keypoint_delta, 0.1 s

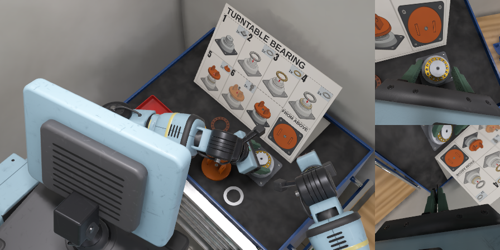R 267 1137 440, 22 82 53, -42 -41 81, 5. L 144 1273 524, 56 82 15, 26 -1 -96, 72. Base. Camera 1332, -5 89 45, 100 6 0

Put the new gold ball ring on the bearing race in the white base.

R500500500498498504502502497 L500495500499500500499500500 B500500500
